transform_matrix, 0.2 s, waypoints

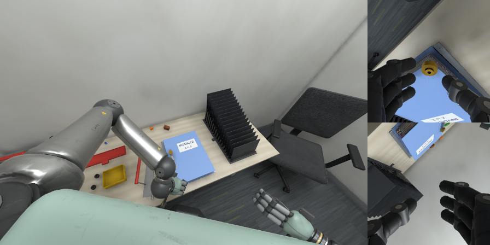R 272 -277 240, 68 69 -26, -41 65 64, 32, tips 0 -26 145, 23 23 147, 0 24 147, -23 24 146. L 292 79 86, 30 -13 -94, 29 96 -4, 36, tips 0 28 145, 23 -26 147, 0 -26 147, -23 -26 147. Base. Head 10 50. Camera 129 11 796, 63 11 -77, 17 -98 0
right matrix: -0.610 -0.411 0.677 0.272 0.324 0.650 0.687 -0.277 -0.723 0.639 -0.264 0.240; gripper: 0.032; thumb: 0.000 -0.026 0.145; index: 0.023 0.023 0.147; middle: 0.000 0.024 0.147; ring: -0.023 0.024 0.146
left matrix: -0.907 0.290 0.305 0.292 0.261 0.956 -0.135 0.079 -0.330 -0.043 -0.943 0.086; gripper: 0.036; thumb: 0.000 0.028 0.145; index: 0.023 -0.026 0.147; middle: 0.000 -0.026 0.147; ring: -0.023 -0.026 0.147
base: 0.000 0.000 0.000
head: 0.176 0.872

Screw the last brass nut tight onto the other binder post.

right matrix: -0.610 -0.411 0.677 0.272 0.323 0.651 0.686 -0.276 -0.723 0.638 -0.265 0.240; index: 0.023 0.023 0.146; middle: 0.000 0.023 0.147
left matrix: -0.876 0.342 0.340 0.291 0.307 0.939 -0.154 0.080 -0.372 -0.031 -0.928 0.084; thumb: 0.000 0.027 0.145; ring: -0.023 -0.026 0.146
